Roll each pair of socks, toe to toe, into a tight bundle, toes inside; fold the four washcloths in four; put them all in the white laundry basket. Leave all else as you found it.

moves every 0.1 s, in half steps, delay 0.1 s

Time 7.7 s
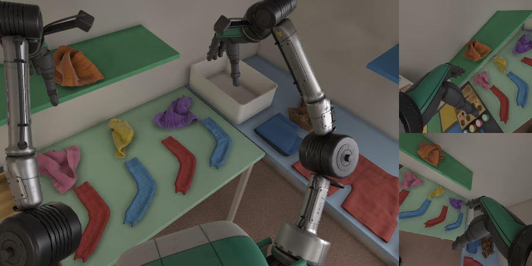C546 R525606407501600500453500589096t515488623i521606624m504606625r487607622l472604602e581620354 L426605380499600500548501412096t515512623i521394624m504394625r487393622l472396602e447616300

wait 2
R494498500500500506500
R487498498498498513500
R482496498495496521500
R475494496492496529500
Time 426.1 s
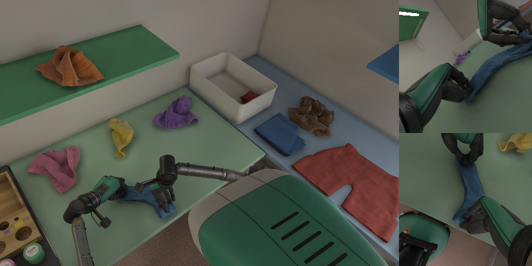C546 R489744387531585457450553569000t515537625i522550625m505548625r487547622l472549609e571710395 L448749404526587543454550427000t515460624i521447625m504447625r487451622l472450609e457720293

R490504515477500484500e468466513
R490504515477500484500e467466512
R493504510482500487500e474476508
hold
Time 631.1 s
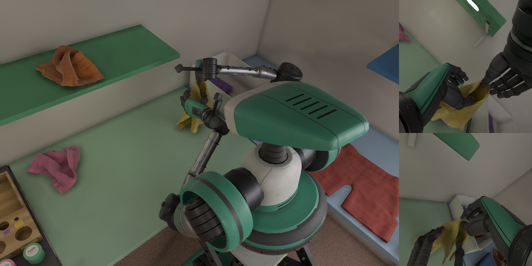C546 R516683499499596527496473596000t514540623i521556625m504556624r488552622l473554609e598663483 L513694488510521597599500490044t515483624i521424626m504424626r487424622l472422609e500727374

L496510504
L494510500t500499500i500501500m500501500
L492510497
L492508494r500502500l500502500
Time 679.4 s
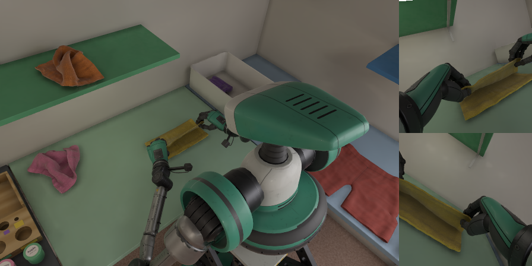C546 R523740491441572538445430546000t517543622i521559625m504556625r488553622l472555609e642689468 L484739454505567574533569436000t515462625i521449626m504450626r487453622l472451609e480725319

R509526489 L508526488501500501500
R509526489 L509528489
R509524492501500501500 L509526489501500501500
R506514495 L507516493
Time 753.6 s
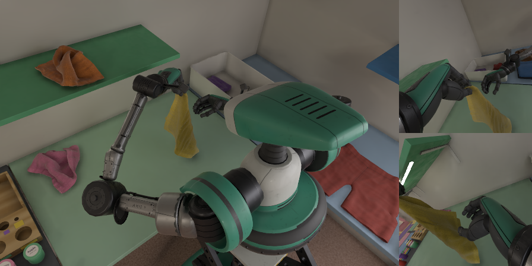C546 R518708479425528440438500578030t515525624i521570625m504571625r488571622l472573609e650682465 L497666458532589533480541411000t517463626i522447626m504450625r487453621l472451609e451684358

R491496514506482495500t500499500i500499500m500499500r500499500l500499500 L505498485500522500500
R492498515504482493500m500499500r500499500 L503498486500520500500
R490496515506482495500t500499500r500499500l500498500 L503496486500520500500
R490496512506482495500m500499500r500499500 L503498486499522499500
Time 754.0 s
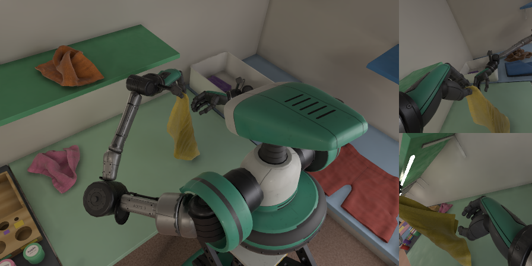C546 R517708482435534432428500569029t515525624i521568625m504569625r488570621l472572610e645687467 L498666455536589528467541415000t517463626i522447626m504450625r487453621l472451609e451685359

R490496510506482495500 L503498486500522497500
R490496507504484496500 L503498489501522499500
R489498502504484496500t500499500 L502498490500522500500
R487498498506484497500t500504500i500498500m500499500 L503498492500522500500
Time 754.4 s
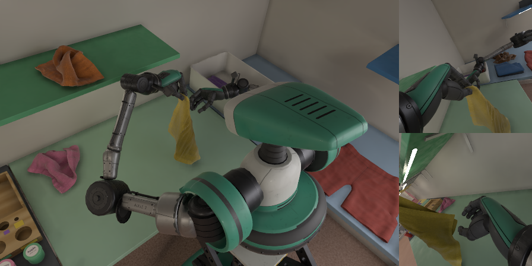C546 R515708483446538425419500559028t515525624i521569625m504569625r488569621l472571610e639690470 L499665452541588522454541422000t517463626i522447626m504450625r487453621l472451609e452687361

R486498497506486497500t500501500i500499500 L503498492500520500500
R487498495506486497500t500504500i500498500 L503498492500520500500
R487498495506486497500t500499500i500499500r500499500 L502498493500522500500
R487498495506484497500i499500500 L502498493500522500500
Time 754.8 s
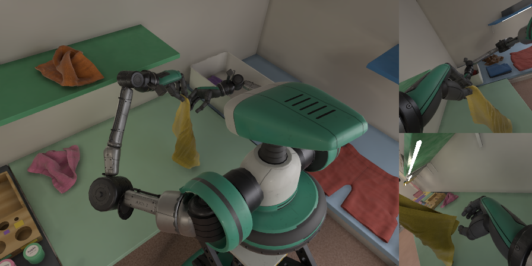C546 R512708483455543421413500550025t515528624i521567625m504568625r488569621l472571610e632693472 L500665450544588515442541430000t517463626i522447626m504450625r487453621l472451609e454687364

R487498495503484497500i500501500 L502498493500522500500
R486498497503486497500 L503498492500522500500
R487498495506486497500 L502500493500520500500
R492498497 L502500496500512500500
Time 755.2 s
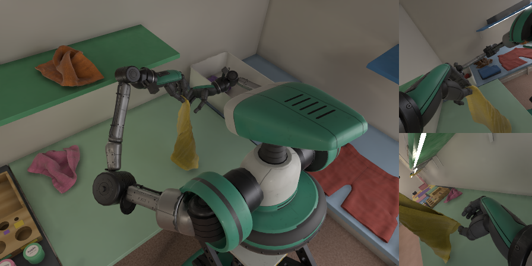C546 R510708482465546418408501540026t515526624i521568625m504568625r488568621l472571610e625694474 L500665448546588508431541440000t517463626i522447626m504450625r487453621l472451609e455686368

hold
hold
hold
hold
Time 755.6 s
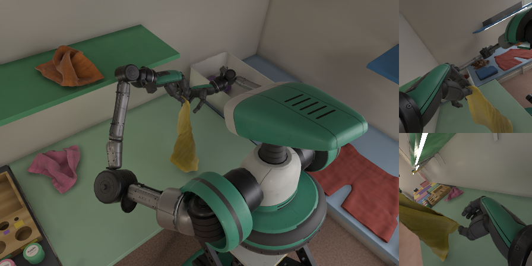C546 R509708481467547418407500537026t515526624i521568625m504568625r488568621l472571610e623695475 L501665448546588506429541443000t517463626i522447626m504450625r487453621l472451609e456686370

hold
hold
hold
hold
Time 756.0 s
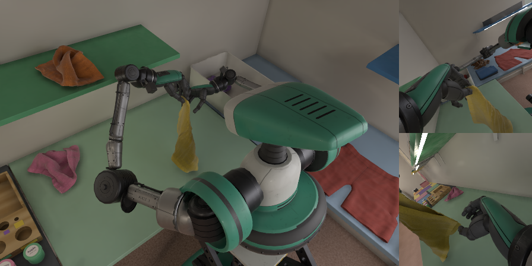C546 R509708481467547418407500537026t515526624i521568625m504568625r488568621l472571610e623695475 L500665448546588506429541442000t517463626i522447626m504450625r487453621l472451609e456686370

hold
hold
hold
hold
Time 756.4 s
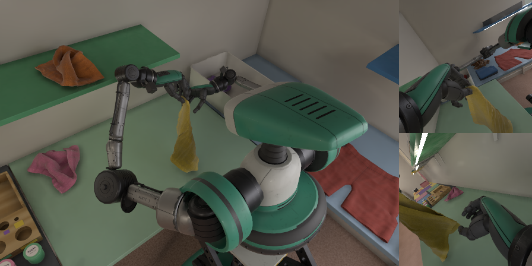C546 R509708481467547418407500537026t515526624i521568625m504568625r488568621l472571610e623695475 L500665448546588506429541442000t517463626i522447626m504450625r487453621l472451609e456686370

hold
hold
hold
hold
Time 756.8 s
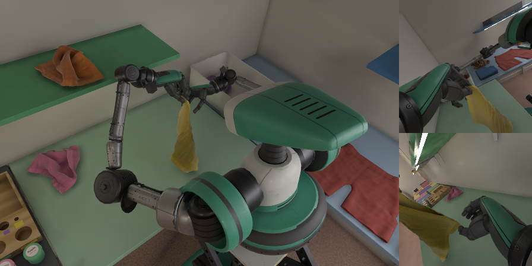C546 R509708481467547418407500537026t515526624i521568625m504568625r488568621l472571610e623695475 L500665448546588506429541442000t517463626i522447626m504450625r487453621l472451609e456686370

hold
hold
hold
hold
hold
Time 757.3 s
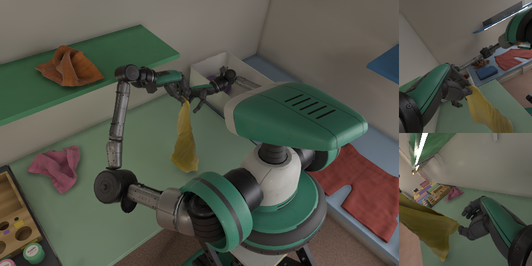C546 R509708481467547418407500537026t515526624i521568625m504568625r488568621l472571610e623695475 L500665448546588506429541442000t517463626i522447626m504450625r487453621l472451609e456686370

hold
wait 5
R492502491500498500500
R482504481
R477504475500496500500
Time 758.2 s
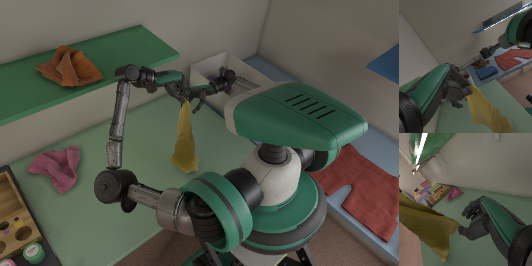C546 R508708480468547418407500537026t515526624i521568625m504568625r488568621l472571610e622695475 L501665448546588506429541442000t517463626i522447626m504450625r487453621l472451609e456686370

R477504475
R481504477500498500500e489500502
R484504477501498501500e491500503
R490506474e497502500
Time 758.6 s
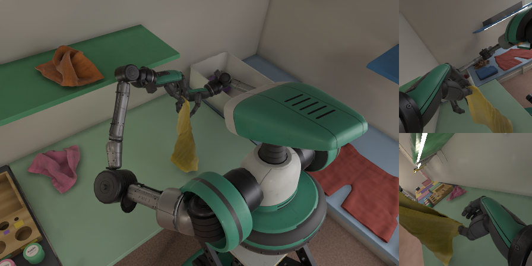C546 R504709475469547417406500535026t515526624i521568625m504568625r488568621l472571610e619696475 L500665448546588506429541442000t517463626i522447626m504450625r487453621l472451609e456686370

R495510472500498500500
R501512472
R504512472
R503506483
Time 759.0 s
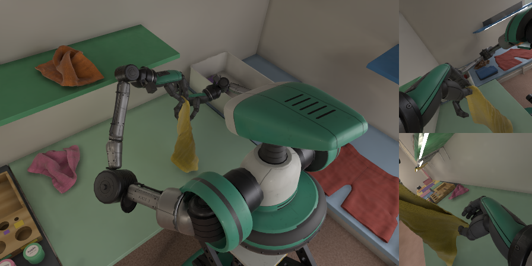C546 R503711469470547417406500534026t515526624i521568625m504568625r488568621l472571610e620697475 L500665448546588506429541442000t517463626i522447626m504450625r487453621l472451609e456686370

R502502493
R501500499
hold
hold
R499500496
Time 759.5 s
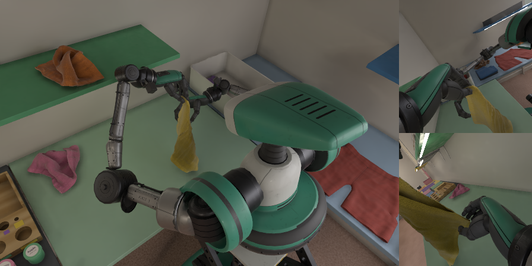C546 R503712468470547417406500534026t515526624i521568625m504568625r488568621l472571610e621697475 L500665448546588506429541442000t517463626i522447626m504450625r487453621l472451609e456686370

R497502491l500499500
R499504490t500505499i500497499m500499500
R499504490t500501500i500499500r500499500
R502504490t500503500i500498500r500494500l500494500
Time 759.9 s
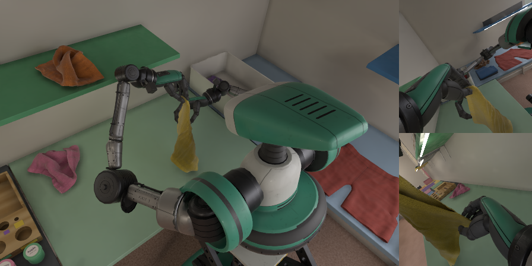C546 R503712466470547417406500534024t515528624i521566625m504567625r488568621l472570610e621697474 L500665448546588506429541442000t517463626i522447626m504450625r487453621l472451609e456686370

R505504490t500499500i500500501r500499500l500499500
R505504490t500503500i500499500m500499500r500495500l500495500
R503504492t500499500i500501500r500502500l500502500
Rr500502500
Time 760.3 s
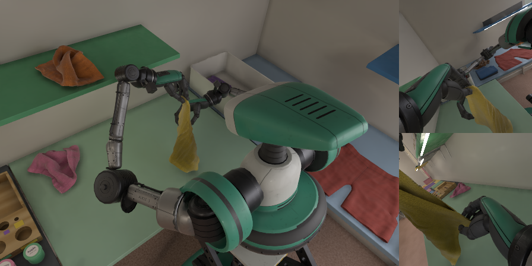C546 R504713464470547417406500534021t515529624i521566625m504566625r488564622l472566610e622697474 L500665448546588506429541442000t517463626i522447626m504450625r487453621l472451609e456686370

Ri500501500
hold
hold
hold
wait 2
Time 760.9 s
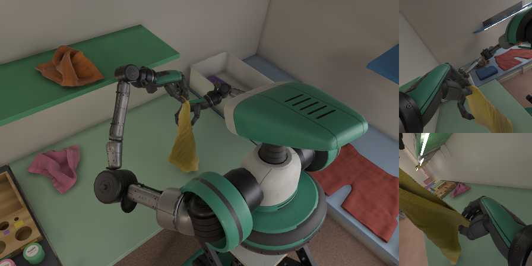C546 R504714464470547417406500534023t515528624i521567625m504566625r488567622l472568610e622698474 L500665448546588506429541442000t517463626i522447626m504450625r487453621l472451609e456686370

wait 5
R498492507t500499500m500501500l500501500
R497486514499502501500i500501500r500501500
R495482515
R497480511t500499500m500501500r500501500l500501500
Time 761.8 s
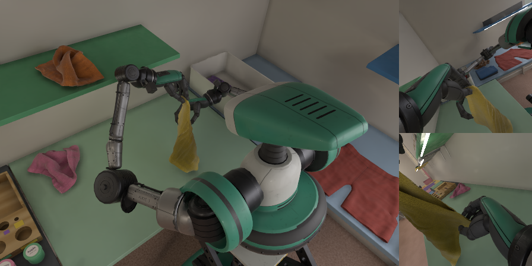C546 R503712465470547417406500534024t515527624i521567625m504567625r488567622l472569610e622697474 L500665448546588506429541442000t517463626i522447626m504450625r487453621l472451609e456686370

R498474507497500500500
R499470501496500501500
R502468496494500503500
R503466492494500503500
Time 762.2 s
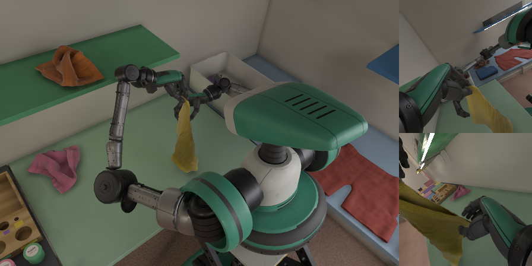C546 R502707467469545416406500534026t515526624i521567625m504567625r488568622l472570610e621696475 L500665448546588506429541442000t517463626i522447626m504450625r487453621l472451609e456686370

R503466492493500501500
R502466493493500501500t500499500i500501500m500501500r500501500l500501500
R502466493493500504500
R503468492494500503500e503490503
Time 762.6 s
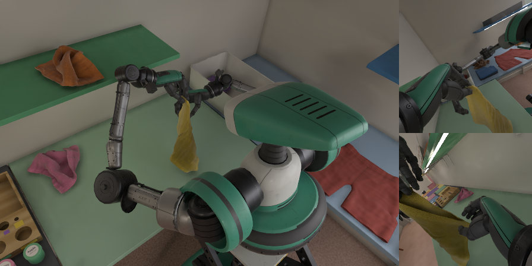C546 R503700465469540414406500535026t515526624i521568625m504568625r488568622l472570610e621695475 L500665448546588506429541442000t517463626i522447626m504450625r487453621l472451609e456686370

R502480493496500501500e503490503
hold
hold
hold
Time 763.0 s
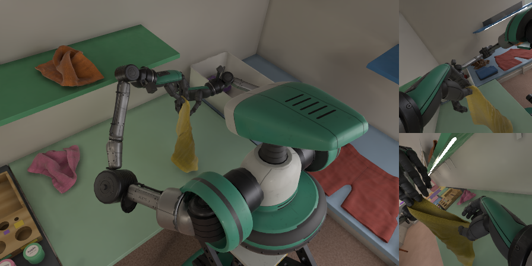C546 R503695464468537413406500535027t515526624i521568625m504568625r488569622l472571610e622694476 L501665448546588506429541442000t517463626i522447626m504450625r487453621l472451609e456686370

hold
hold
hold
hold
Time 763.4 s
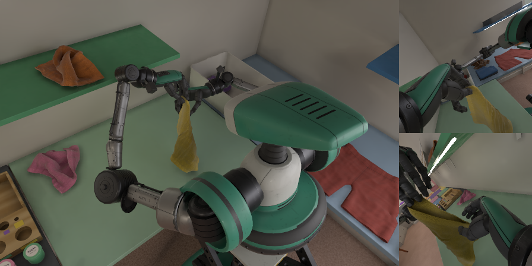C546 R503695464468537413406500535027t515526624i521568625m504568625r488569622l472571610e622694476 L500665448546588506429541442000t517463626i522447626m504450625r487453621l472451609e456686370

hold
hold
hold
hold
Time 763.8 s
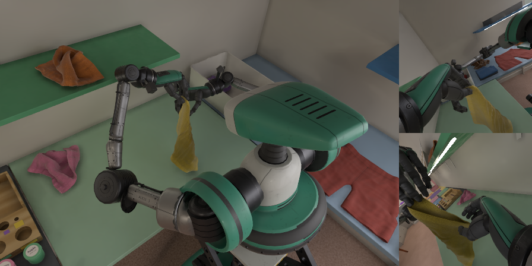C546 R503695464468537413406500535027t515526624i521568625m504568625r488569622l472571610e622694476 L500665448546588506429541442000t517463626i522447626m504450625r487453621l472451609e456686370

hold
hold
hold
hold
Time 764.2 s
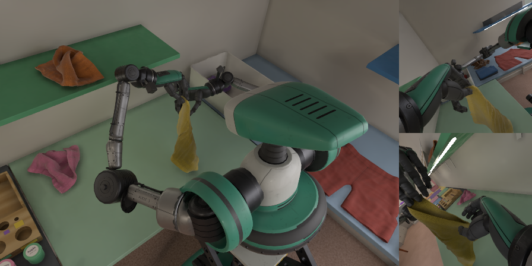C546 R503695464468537413406500535027t515526624i521568625m504568625r488569622l472571610e622694476 L500665448546588506429541442000t517463626i522447626m504450625r487453621l472451609e456686370

hold
hold
hold
hold
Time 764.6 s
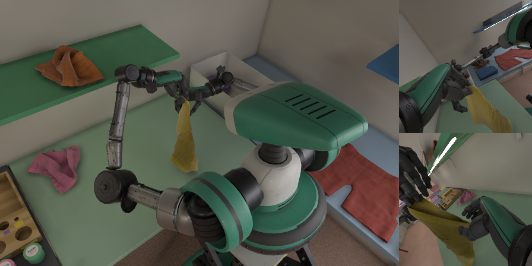C546 R503695464468537413406500535027t515526624i521568625m504568625r488569622l472571610e622694476 L500665448546588506429541442000t517463626i522447626m504450625r487453621l472451609e456686370

hold
hold
hold
R503494494t500499500i500501500m500501500r500501500l501501500
R506490489501502499500t500498500l501502500
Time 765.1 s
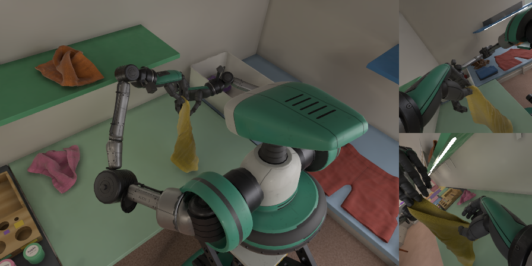C546 R503695464468537413406500535027t515526624i521568625m504568625r488569622l472571610e622694476 L500665448546588506429541442000t517463626i522447626m504450625r487453621l472451609e456686370

R509488486504504499500m500501500r500501500
R510488485503504500500i500501500m500502500r500502500
R509488486501504499500
R508490488501504499500t500498500i500502500l500501500
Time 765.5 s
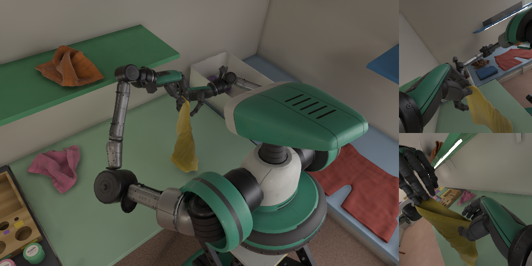C546 R505693461466539414407500537031t515524624i521570625m504570625r488571622l473572610e625692476 L500665448546588506429541442000t517463626i522447626m504450625r487453621l472451609e456686370

R506490486503504500500r500501500
R506492486503504500500
R503494486501502499500
R499498487
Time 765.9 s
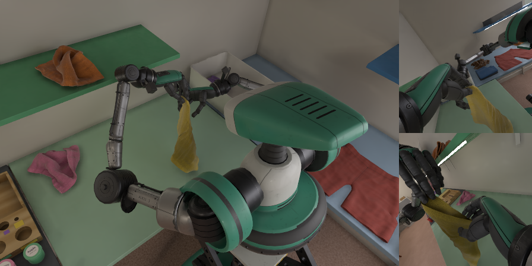C546 R506691458463540416408500540034t514522624i521571625m504571625r488572622l473573610e628690475 L500665448546588506429541442000t517463626i522447626m504450625r487453621l472451609e456686370

R496502487
R496506487
R496506487
R496506487r500499500
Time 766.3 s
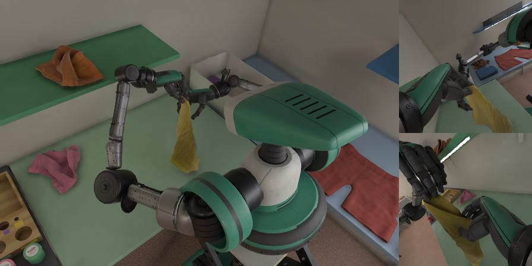C546 R505692456464541416408500540034t514522624i521571625m504571625r488572622l473573610e628690475 L500665448546588506429541442000t517463626i522447626m504450625r487453621l472451609e456686370

R498506486t501500501i500499500
R498504486t501501501m500499500
R498504486t501504500i500498500r500494500l500495500
R499504487t500501500i500499500r500499500l499500500
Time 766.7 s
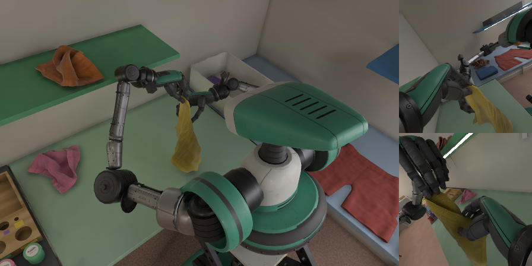C546 R505693453464540416408500540033t515523625i521571625m504571625r488571622l473573610e628690475 L500665448546588506429541442000t517463626i522447626m504450625r487453621l472451609e456686370

R500504492r500501500l500501500
hold
hold
hold
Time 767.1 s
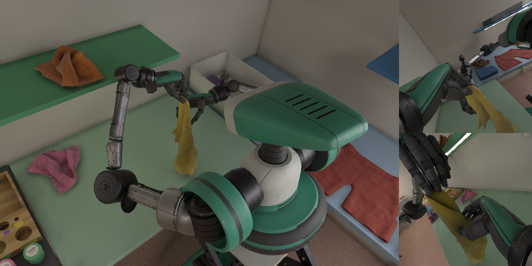C546 R505694451464540416408500540031t515524624i521570625m504570625r488571622l473573610e628690475 L500665448546588506429541442000t517463626i522447626m504450625r487453621l472451609e456686370

hold
hold
hold
hold
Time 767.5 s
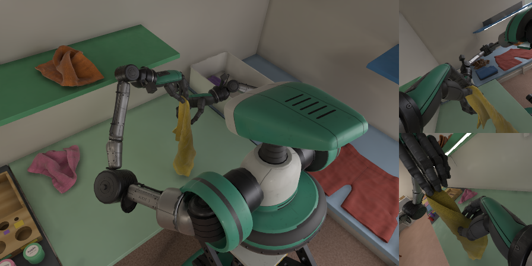C546 R505694452464540416408500540031t515524624i521570625m504570625r488571622l473573610e628690475 L500665448546588506429541442000t517463626i522447626m504450625r487453621l472451609e456686370

hold
hold
hold
hold
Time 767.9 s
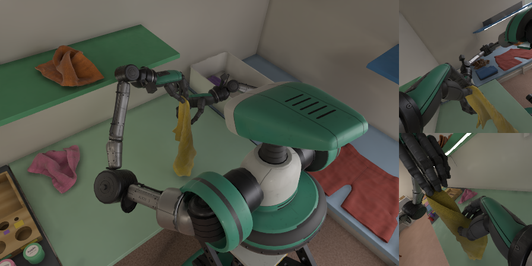C546 R505694452464540416408500540031t515524624i521570625m504570625r488571622l473573610e628690475 L500665448546588506429541442000t517463626i522447626m504450625r487453621l472451609e456686370

hold
hold
hold
hold
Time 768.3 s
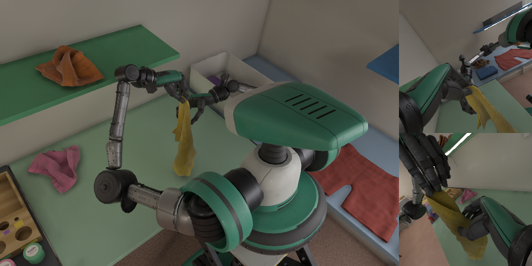C546 R505694452464540416408500540031t515524624i521570625m504570625r488571622l473573610e628690475 L500665448546588506429541442000t517463626i522447626m504450625r487453621l472451609e456686370

hold
hold
hold
hold
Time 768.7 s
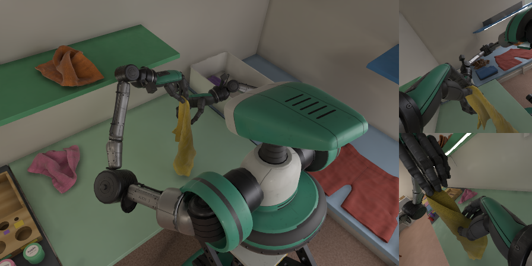C546 R505694452464540416408500540031t515524624i521570625m504570625r488571622l473573610e628690475 L500665448546588506429541442000t517463626i522447626m504450625r487453621l472451609e456686370

hold
hold
hold
hold
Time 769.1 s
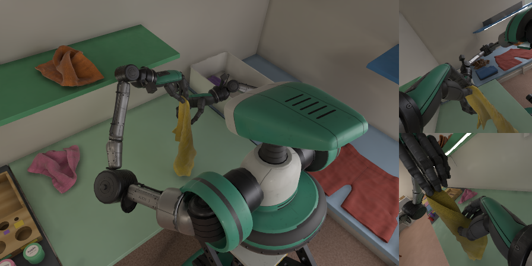C546 R505694452464540416408500540031t515524624i521570625m504570625r488571622l473573610e628690475 L500665448546588506429541442000t517463626i522447626m504450625r487453621l472451609e456686370

hold
hold
hold
hold
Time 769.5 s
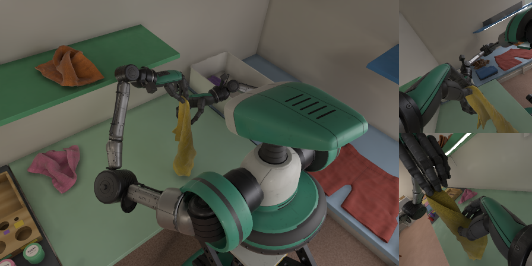C546 R505694452464540416408500540031t515524624i521570625m504570625r488571622l473573610e628690475 L500665448546588506429541442000t517463626i522447626m504450625r487453621l472451609e456686370

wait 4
R502496517500498500500t500498500i500502500m500502500r500501500l500501500
R506494533501494499500t500497500i500503500m500503500r500502500l500502500
R508492541503490500500r500503500
R508492541501490501500t500498500i500502500m500502500l500502500
